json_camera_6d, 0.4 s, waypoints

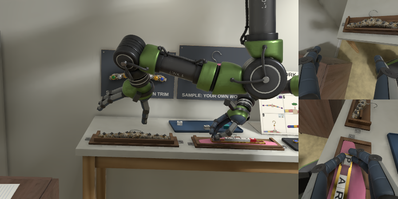R 255 135 1263, -75 66 2, -26 -33 91, 9, tips 0 -14 145, 12 9 145, -12 14 147. L -82 41 1032, -42 63 65, 90 35 25, 126, tips 0 75 145, 12 -74 147, -12 -74 147. Base. Camera 422, 4 -98 -20
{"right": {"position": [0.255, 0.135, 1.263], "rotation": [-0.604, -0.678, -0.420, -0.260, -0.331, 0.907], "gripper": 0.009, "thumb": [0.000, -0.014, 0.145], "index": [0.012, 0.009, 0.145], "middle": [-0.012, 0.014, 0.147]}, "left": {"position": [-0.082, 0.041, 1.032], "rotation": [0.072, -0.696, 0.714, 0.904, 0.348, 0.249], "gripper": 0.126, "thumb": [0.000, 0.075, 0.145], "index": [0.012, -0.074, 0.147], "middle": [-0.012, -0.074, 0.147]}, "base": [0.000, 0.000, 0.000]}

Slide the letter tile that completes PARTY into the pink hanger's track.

{"right": {"position": [0.255, 0.138, 1.261], "rotation": [-0.604, -0.614, -0.508, -0.256, -0.455, 0.853], "gripper": 0.000, "thumb": [0.000, -0.013, 0.144], "index": [0.012, 0.009, 0.145], "middle": [-0.012, 0.009, 0.145]}, "left": {"position": [-0.081, 0.041, 1.032], "rotation": [0.072, -0.696, 0.714, 0.904, 0.348, 0.249], "gripper": 0.126, "thumb": [0.000, 0.075, 0.145], "index": [0.012, -0.074, 0.147], "middle": [-0.012, -0.074, 0.147]}, "base": [0.000, 0.000, 0.000]}
